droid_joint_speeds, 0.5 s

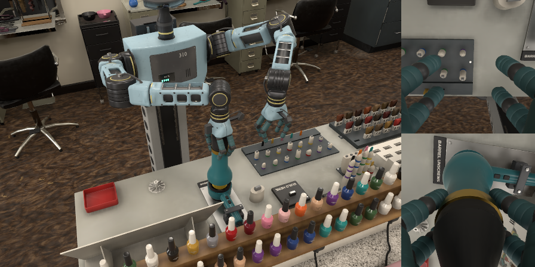R joints 100 11 -95 73 -80 90 -122, 516 -8 232, 0 0 -100, 100 6 0, 37, tips 19 -26 130, 19 27 131, -19 27 131, -19 -26 130. L joints 120 38 -124 90 -66 77 -53, 520 205 226, 0 0 -100, -10 -100 0, 52, tips 19 34 131, 19 -34 131, -19 -34 131, -19 34 131. Torso joints 696. Base. Camera 1233 -399 929, -72 33 -61, 44 90 -4

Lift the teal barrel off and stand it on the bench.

[0.31, -0.05, 0.16, -0.24, 0.19, 0.34, 0.47, 0.81, 0.000, 0.017, -0.011, 0.000, -0.022, -0.022, 0.000, -0.024, -0.022, 0.000, 0.024, -0.022, -0.01, -0.03, 0.01, -0.01, 0.01, 0.00, 0.02, 0.54, 0.000, 0.000, 0.000, 0.000, 0.000, 0.000, 0.000, 0.000, 0.000, 0.000, 0.000, 0.000, 0.000, 0.000, 0.000, 0.000]
